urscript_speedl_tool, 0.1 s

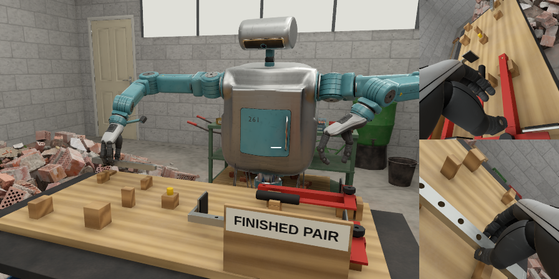R -351 334 1137, 0 100 0, -34 0 -94, 14, tips 16 31 125, 21 61 125, 5 61 125. L 370 259 917, 0 100 0, 100 0 7, 40, tips 15 -19 125, 21 -75 125, 4 -74 126. Base. Camera 1222, 0 22 98, 100 0 0

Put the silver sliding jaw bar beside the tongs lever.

speedl(in_tool([0.000, 0.000, 0.000, 0.00, 0.00, 0.00]), a=5) # right
rq_move(255) # right
set_thumb([0.000, 0.000, 0.000]) # right
set_index([0.000, 0.000, 0.000]) # right
set_middle([0.000, 0.000, 0.000]) # right
speedl(in_tool([0.014, -0.014, -0.012, 0.04, 0.03, -0.24]), a=5) # left
rq_move(149) # left
set_thumb([0.000, 0.000, 0.000]) # left
set_index([0.000, 0.000, 0.000]) # left
set_middle([0.000, 0.000, 0.000]) # left
set_base([0.000, 0.000, 0.00])
